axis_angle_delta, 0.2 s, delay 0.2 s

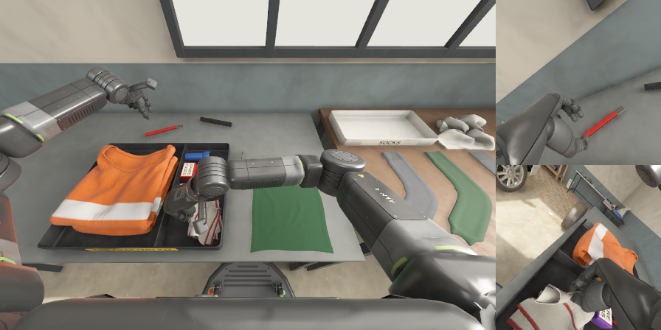R 276 193 60, 0 4 -100, -4 100 4, 0, tips 14 37 125, 25 47 125, 7 51 125, -10 43 56, -22 42 51. L 667 412 151, 14 4 -99, -93 -33 -14, 34, tips 15 -22 124, 24 -71 125, 6 -71 125, -10 -41 66, -22 -39 59. Base. Head 0 50. Camera 94 3 561, 60 0 -80, 0 -100 0

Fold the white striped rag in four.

right position: -0.1 2.0 -2.2; rotation: 0.89 0.09 0.45 2.9; thumb: 0.5 3.8 -1.9; index: -0.8 -1.6 -0.8; middle: -0.2 -1.6 -1.0; ring: 0.0 0.0 0.0; little: 0.1 -0.1 0.0
left position: 0.0 0.0 0.0; gripper: 3.4; thumb: 0.0 0.1 0.0; index: 0.0 -0.1 0.0; middle: 0.0 -0.1 0.0; ring: 0.0 0.0 0.0; little: 0.0 0.0 0.0
base: 0.0 0.0 0.0
